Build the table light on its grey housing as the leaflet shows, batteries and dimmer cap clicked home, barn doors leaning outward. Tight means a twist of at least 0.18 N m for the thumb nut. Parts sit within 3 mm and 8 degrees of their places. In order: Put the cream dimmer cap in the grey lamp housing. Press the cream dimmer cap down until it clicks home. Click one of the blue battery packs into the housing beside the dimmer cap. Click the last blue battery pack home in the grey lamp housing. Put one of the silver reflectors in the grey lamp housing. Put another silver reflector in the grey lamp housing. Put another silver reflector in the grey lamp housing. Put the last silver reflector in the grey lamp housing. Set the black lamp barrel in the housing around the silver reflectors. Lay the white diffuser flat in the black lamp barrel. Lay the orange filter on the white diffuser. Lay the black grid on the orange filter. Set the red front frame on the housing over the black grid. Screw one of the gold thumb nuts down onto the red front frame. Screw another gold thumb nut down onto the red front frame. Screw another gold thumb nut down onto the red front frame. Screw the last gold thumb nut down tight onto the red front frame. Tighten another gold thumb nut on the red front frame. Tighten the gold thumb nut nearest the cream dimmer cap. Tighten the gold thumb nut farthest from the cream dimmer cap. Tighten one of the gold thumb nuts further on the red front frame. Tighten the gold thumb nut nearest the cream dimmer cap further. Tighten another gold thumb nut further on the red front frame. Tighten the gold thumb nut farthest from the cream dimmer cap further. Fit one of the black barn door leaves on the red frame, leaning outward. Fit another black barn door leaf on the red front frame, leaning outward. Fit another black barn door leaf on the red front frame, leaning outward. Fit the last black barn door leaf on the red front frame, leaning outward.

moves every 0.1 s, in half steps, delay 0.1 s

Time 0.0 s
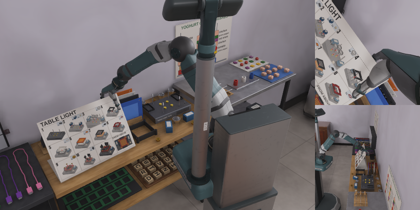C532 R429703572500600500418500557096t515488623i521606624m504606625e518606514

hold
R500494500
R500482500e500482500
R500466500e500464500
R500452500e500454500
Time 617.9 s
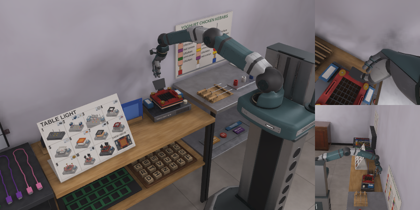C532 R491706658508592461460539583012t515533624i524560625m506561625e561625595

R502438422
R503424407498500501500
R508420402496500501500
R512420400
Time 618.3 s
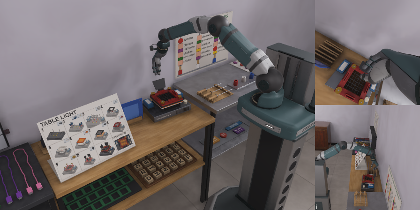C532 R492692642506591460460539583013t515533624i524561625m506561625e564607585

R512420402496500501500
R514418402
R514422402496500499500
R501436399496500499500
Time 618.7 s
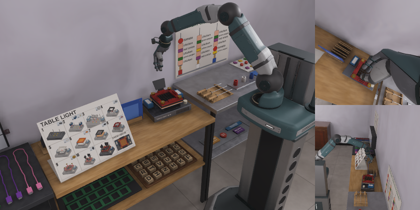C532 R495676621505591458459540582013t515533624i524561625m506561625e572590571

R483454396494500500500
R463474392494500500500
R451490387494498500500
R448498382494498500500
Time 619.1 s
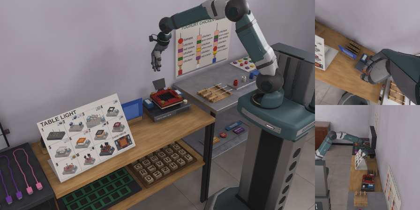C532 R489667596505589454459544580013t515533624i524561625m506561625e576582558

R451500379494500500500
R457500377494500500500
R463500376494500500500
R471500375494498500500
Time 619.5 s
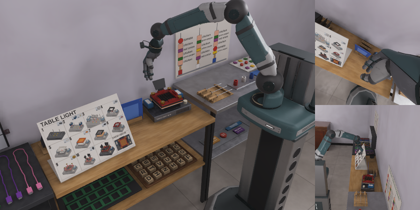C532 R481667574505587450459547578013t515533624i524561625m506561625e574582552

R478498373494498500500
R491498371
R503500372494500500500
R513500377496500499500
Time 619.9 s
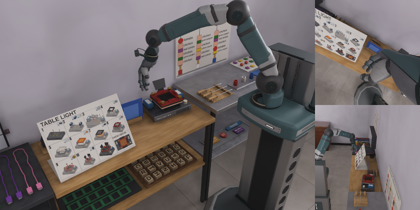C532 R478667545506584447458551575013t515533624i524561625m506561625e574580542

R517500388496498499500
R514500416
R511500447498500499500
R505498474
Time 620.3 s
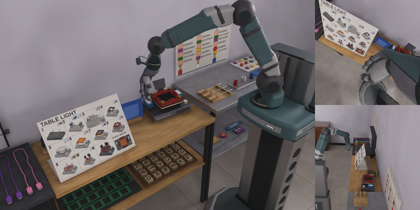C532 R481667528506583445458553574013t515533624i524561625m506561625e576579537

hold
R501500498
hold
hold
B504500500
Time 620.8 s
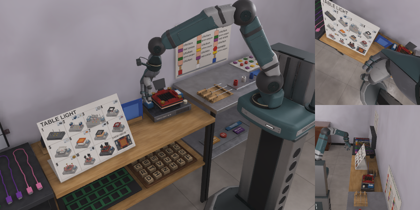C532 R482667526507583444458553574013t515533624i524561625m506561625e577579536

B512500499
B521500498
B530500498
B538500498
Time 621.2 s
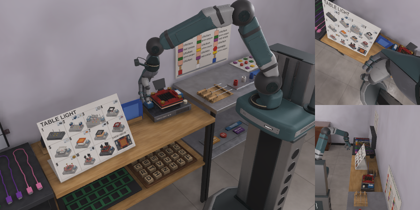C532 R478667523506583444458553574013t515533624i524561625m506561625e573579534

B546500497
B552500497
B558500496
B563500496
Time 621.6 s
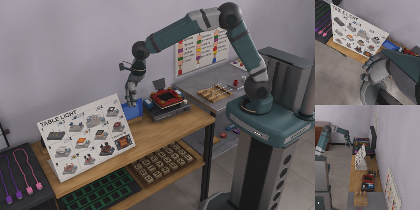C532 R463667514506583444459553574013t515533624i524561625m506561625e558579523

B567500495
B570500496
B572500495
B573500495
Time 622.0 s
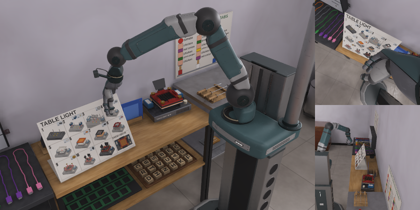C532 R440667500506583444459553574013t515533624i524561625m506561625e535579508

B573499495
B571500496
B569500497
B565500497
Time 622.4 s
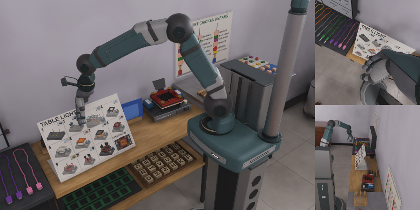C532 R414667485505583444460553575013t515533624i524561625m506561625e510579492

B561500495
B555500497
B548500497
B541500497
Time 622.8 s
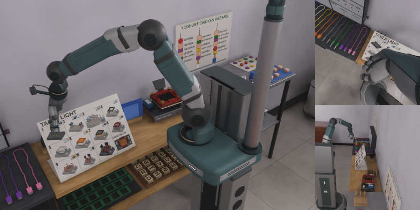C532 R392667472504583444461553575013t515533624i524561625m506561625e488579478

B533500497
B525500498
B517500499
hold
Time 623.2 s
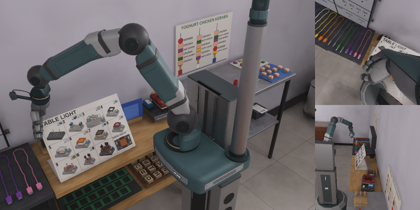C532 R379667464504583444462553576013t515533624i524561625m506561625e474579470

B502500497
B500500490
B501500479
B502500468
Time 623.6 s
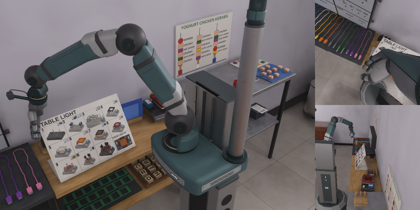C532 R378667467503583444463553576013t515533624i524561625m506561625e474579471

R499500503 B503500459
B503500450
B504500442
B504499435
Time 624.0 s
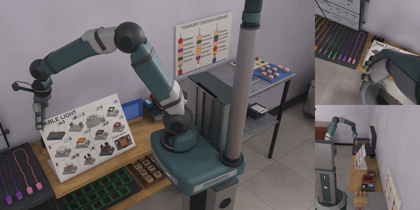C532 R377667482497583444471553580013t515533624i524561625m506561625e473579476

B505499429
R499500503 B505499425
B505499421
B505499419
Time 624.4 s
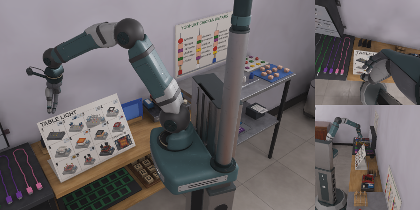C532 R379667512485583446488553584013t515533624i524561625m506561625e472579486

B505499417
B505499416
B505499417
B505499420
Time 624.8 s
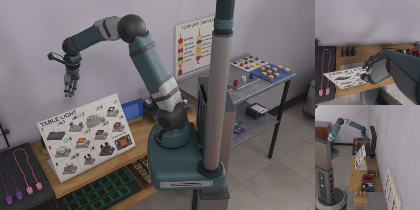C532 R390667545473583451509553584013t515533624i524561625m506561625e474579497

B505499423
B505499428
B504499433
B503499440
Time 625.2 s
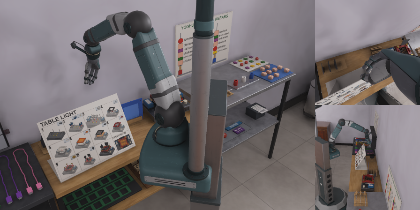C532 R408667573462583458528553580013t515533624i524561625m506561625e478579508

R501500498 B503499447
B503499456
B502499465
R498500499 B501500475
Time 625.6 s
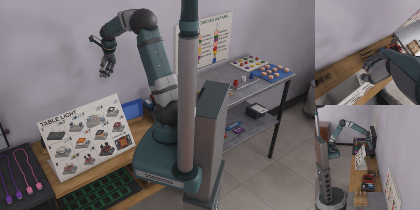C532 R425667591456583465541553574013t515533624i524561625m506561625e483579515

B501500484
R498500498
hold
hold
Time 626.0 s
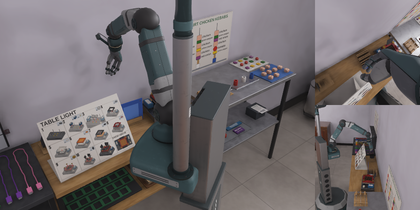C532 R429667595454583467544553572013t515533624i524561625m506561625e484579516

hold
hold
R498502500
R488510497500502500500
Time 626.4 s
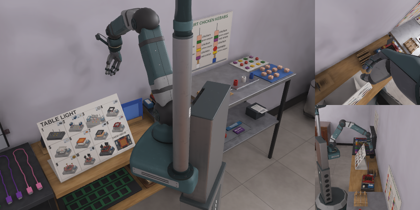C532 R428667594454583467544553573013t515533624i524561625m506561625e484579516

R472524496498504502500
R446544492498508502500
R424564490495512503500
R409576484495514503500
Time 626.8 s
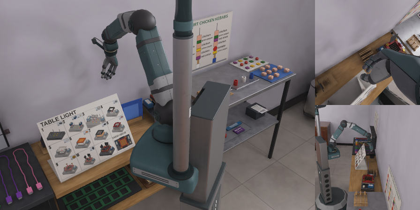C532 R418676593452581468547555569013t515533624i524561625m506561625e478582520

R404580479495516503500
R404580473495516503500
R402580470495514503500
R403578467495514503500
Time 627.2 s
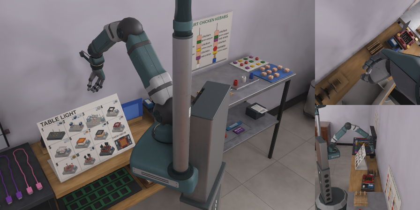C532 R401691589447579469552559562013t515533624i524561625m506561625e468589524

R404578463495516503500
R407576457495516503500
R407576455495514503500
R410576454496514501500
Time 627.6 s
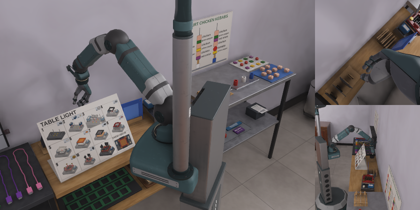C532 R378709579442577472558562553013t515533624i524561625m506561625e451604527

R416578453496512501500
R431580458498510502500
R450578469498508502500
R473560482
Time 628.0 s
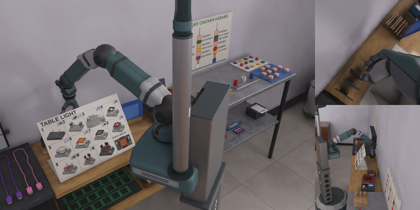C532 R363726571440576475562564546013t515533624i524561625m506561625e439619526

R491540494
R500520500
R500508500
hold
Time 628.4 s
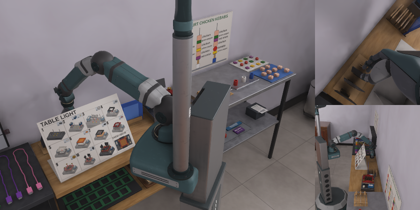C532 R362731570440576475561564546013t515533624i524561625m506561625e438623526

hold
hold
R497512497
R491524494
R488532491500498500500
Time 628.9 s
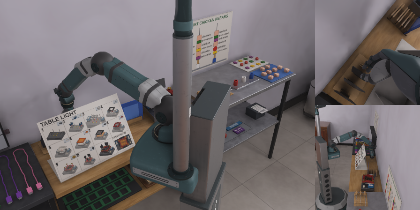C532 R361734569440576475562564546013t515533624i524561625m506561625e437625526

R488528491
R492518492500498500500
hold
R500500500
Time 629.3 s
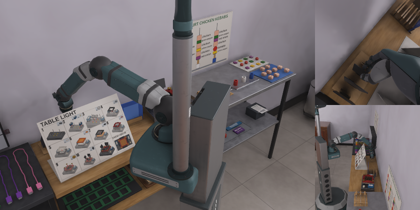C532 R359738568440576474561564547013t515533624i524561625m506561625e435628526

hold
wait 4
R498500502
hold
R500500500
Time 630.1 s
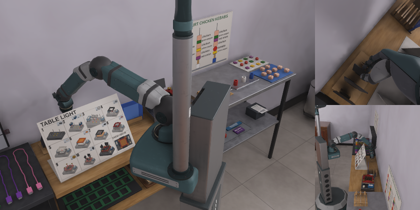C532 R359738568440576474561564547013t515533624i524561625m506561625e435629526

hold
Rt500504500i500496500m500496500
hold
Rt500504500i500496500m500496500
Rt500504500i500495500m500496500
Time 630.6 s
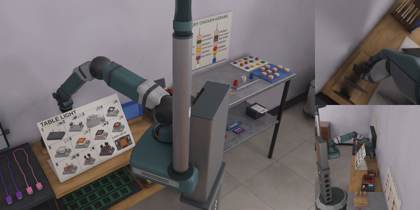C532 R359738568440576474561564547008t515535624i524558625m506558625e435629526

Rm500496500
Rt500504500i500495500m500496500
Rt500499500m500495500
Rt500505498i499498499m500499499
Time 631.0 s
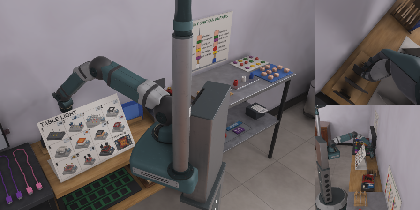C532 R359738568440576474561564547001t515538624i524554626m506554625e435629526

Rt501512496i498496498m500497498
Rt502517493i498495497m499496496
Rt502515495m499495497
Ri498492497m499493497
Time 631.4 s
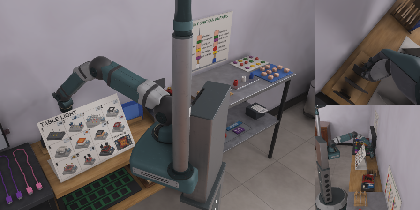C532 R359738568440576474561564547000t515540624i524553625m506553625e435629526

R500496500
R500492500
R502480500
R504462501
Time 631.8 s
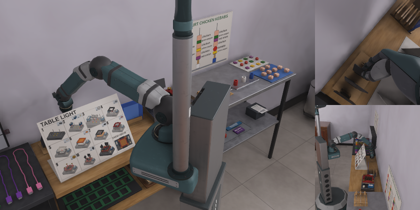C532 R359737568440576474561564547000t515540624i523553625m506553625e435628526

R511440506500502500500
R520418512500504500500
R534410524500504500500
R551416538500504500500
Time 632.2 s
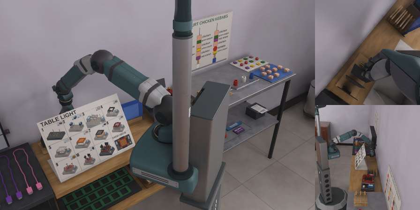C532 R362723570439576475562564546000t515540624i523553625m506553625e441616525

R569430552500504498500
R586446564500504498500
R600458569502502498500
R606464568502502498500
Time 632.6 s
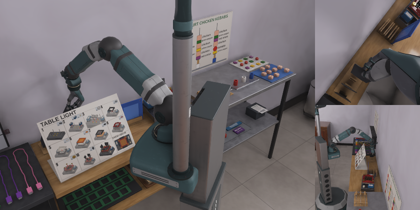C532 R375710580439576477563564544000t515540624i523553625m506553625e449607527

R611466565
R611468563501502496500
R610474567501504496500
R609484571
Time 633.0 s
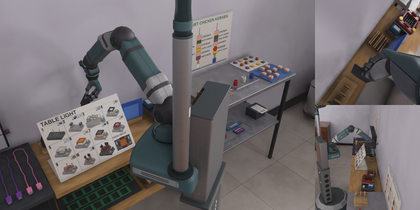C532 R398703594440577479565562545000t515540624i523553625m506553625e461599531

R611494573502502498500
R611498573502502498500
R613498572501504496500
R616498568t501513495
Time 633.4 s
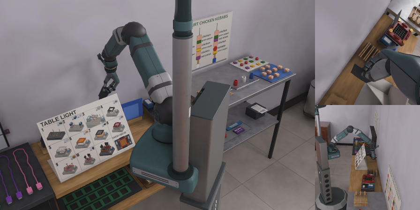C532 R424701611441579482567560544000t515540624i523553625m506553625e474597538

R618500560501502496500
R621502553502502498500
R624500550502502498500
R626500544501502496500
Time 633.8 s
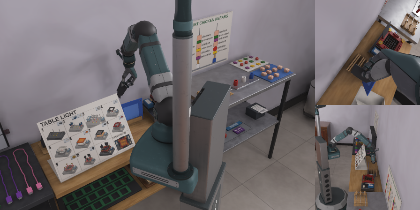C532 R445701622443580483569558543000t515541624i523553625m506553625e482598542

R626500540
R627500536501502496500
R627498538
R626498544500502498500
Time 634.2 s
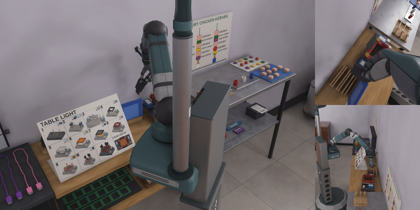C532 R472701631444582484571557542000t515541624i523553625m506553625e494599546

R622500549500502498500
R623500553500502498500
R624502552500502498500
R623502545500502498500
